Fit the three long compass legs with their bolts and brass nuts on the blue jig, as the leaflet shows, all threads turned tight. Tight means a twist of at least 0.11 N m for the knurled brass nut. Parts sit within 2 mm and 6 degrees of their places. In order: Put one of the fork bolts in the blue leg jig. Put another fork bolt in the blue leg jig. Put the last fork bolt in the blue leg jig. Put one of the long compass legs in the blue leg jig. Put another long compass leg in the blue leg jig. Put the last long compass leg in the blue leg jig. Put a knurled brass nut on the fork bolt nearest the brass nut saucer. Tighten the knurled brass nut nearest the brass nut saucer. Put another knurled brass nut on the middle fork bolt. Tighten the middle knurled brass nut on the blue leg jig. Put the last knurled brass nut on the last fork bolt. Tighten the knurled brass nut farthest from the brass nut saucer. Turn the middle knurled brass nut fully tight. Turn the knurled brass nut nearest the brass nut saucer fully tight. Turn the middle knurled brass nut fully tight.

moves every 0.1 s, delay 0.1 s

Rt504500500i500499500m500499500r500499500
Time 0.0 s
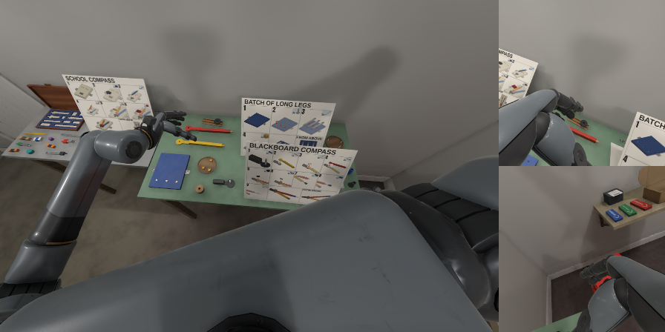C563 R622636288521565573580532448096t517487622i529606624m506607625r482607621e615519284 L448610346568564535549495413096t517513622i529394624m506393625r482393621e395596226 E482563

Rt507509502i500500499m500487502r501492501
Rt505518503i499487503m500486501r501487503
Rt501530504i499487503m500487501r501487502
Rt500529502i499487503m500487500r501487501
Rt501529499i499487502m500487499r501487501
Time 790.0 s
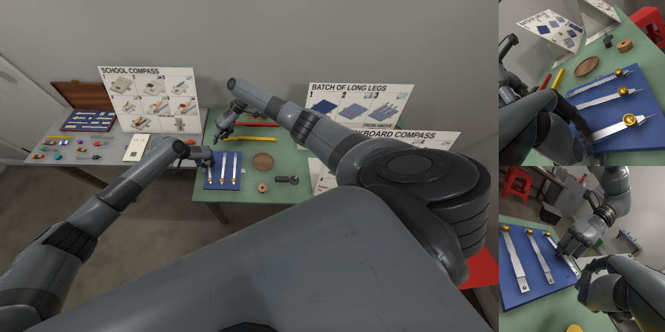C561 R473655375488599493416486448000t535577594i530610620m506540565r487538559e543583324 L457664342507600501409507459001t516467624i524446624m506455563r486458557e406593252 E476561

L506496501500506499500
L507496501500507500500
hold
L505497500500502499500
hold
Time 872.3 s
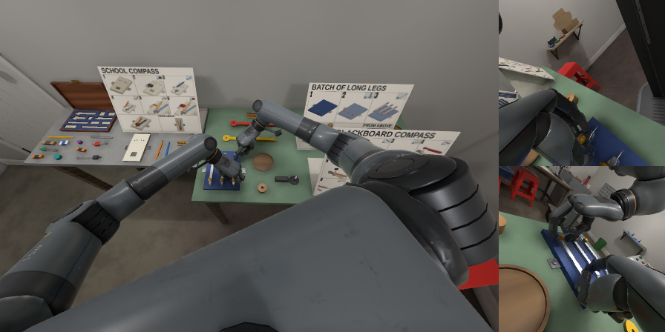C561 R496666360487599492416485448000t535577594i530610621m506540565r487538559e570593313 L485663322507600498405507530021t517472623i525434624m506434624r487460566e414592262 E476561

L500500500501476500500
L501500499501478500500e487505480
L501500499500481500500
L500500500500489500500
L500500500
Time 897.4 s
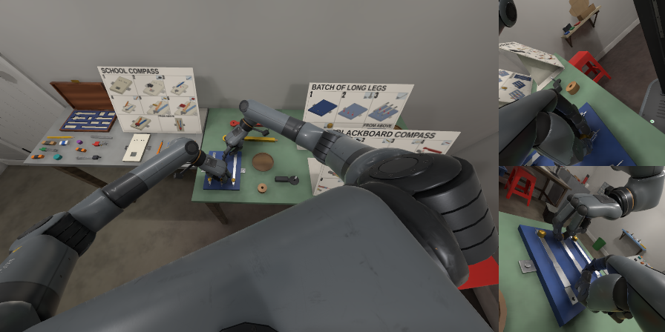C561 R483666360487599492416485448000t535577594i530611620m506540565r487538559e560594316 L472662323508600499402508516004t518464622i524442624m506444624r486457556e405589256 E476561

hold
Lt501482493i499510496m500510494
Ri500497501 L500500500500501500500t501477490i499512495m500512493
L499500499500502500500t502476490i499513495m500513493
L499499499500504500500t501479492i499512496m500511494
L499499499500505500500t500484494i499509497m500509495
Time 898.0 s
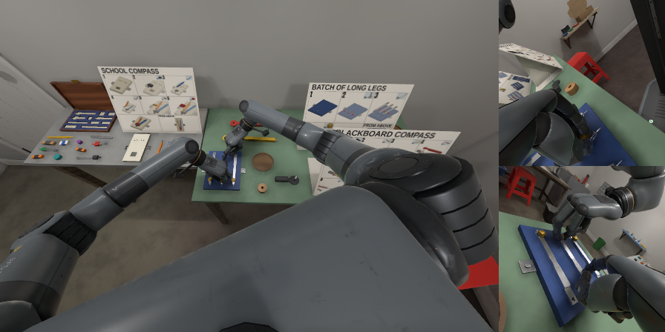C561 R483666360487599492416485448000t535577594i530610620m506540565r487538559e560594316 L472662323508600499402508519004t518463622i524442624m506443624r486457556e406589257 E476561

L500500499500505500500t500481492i499511496m500511494
L500500499500505500500t501478490i499513494m500512493
Ri500497502 L500500499500504501500t501477490i499514494m500513493
L500500499500503501500
Ri500496502
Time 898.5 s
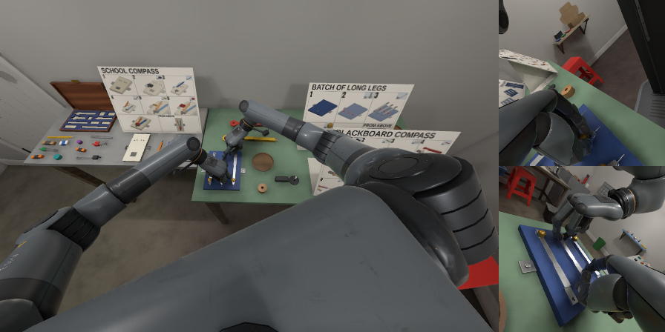C561 R483666360487599492416485448000t535577594i530610621m506540565r487538559e560594316 L472662323507600499404507526004t518463622i524442624m506444624r486457556e407589259 E476561

Ri500497501
Ri500498500
hold
Ri500497501 L499500498499502500500
L499499498499504500500
L499500498500504500500
L499500498500504500500t500477490
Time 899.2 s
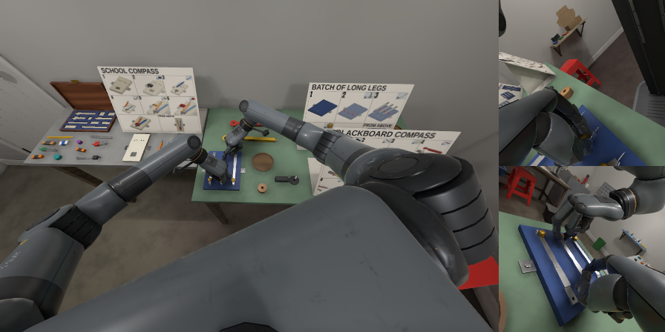C561 R483666360487599492416485448000t535577594i530611620m506540565r487538559e560594315 L472662323507600498405507529004t518463622i524442624m506444624r486457556e407589259 E476561

Ri500496501 L499499498500504500500
L499500498500504500500
hold
hold
L499500498500502501500
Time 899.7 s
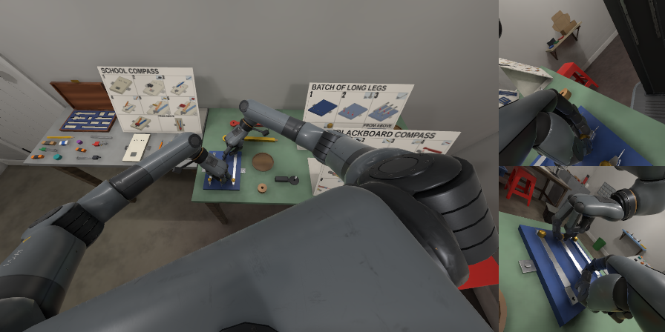C561 R483666360487599492416485448000t535577594i530610620m506540565r487538559e560594315 L472662323508600498406508534004t518463622i524442624m506444624r486457556e408588261 E476561

L499500498500504501500t499477490
Ri500496502 L499500498499504500500
L499500498499504500500
L499500498500504500500
Ri500497501 L499500498500503500500
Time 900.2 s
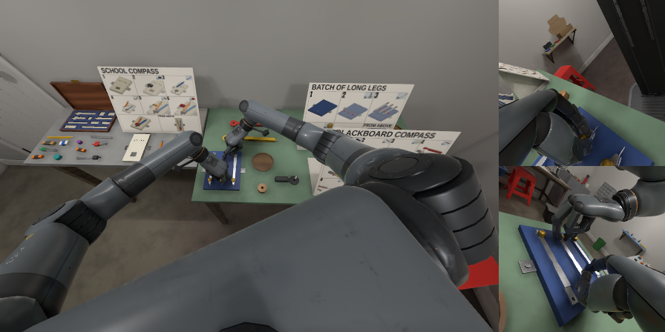C561 R483666360487599492416485448000t535577594i529610621m506540565r487538559e560594315 L472662323507600497408508539004t518463622i524442624m506444623r486457556e409588262 E476561

hold
L499500498500502501500t498477490i499513495
hold
hold
L499500498500502500500
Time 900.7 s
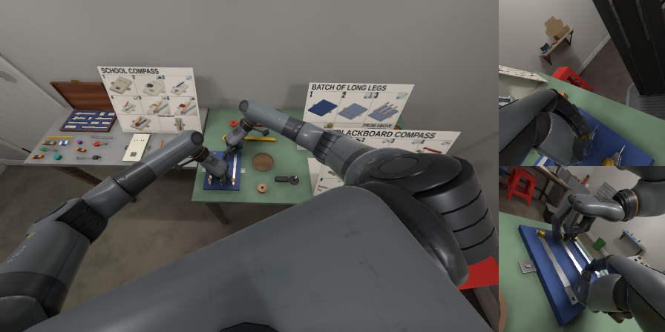C561 R483666360487599492416485448000t535577594i530610621m506540565r487538559e560594316 L472662323507600497409507541004t518463622i524442624m506444623r486457556e410588263 E476561

L499500498500503500500
L499500498500504500500
L499500498499504500500
L499500498499504500500t497477489
L499500498500503501500
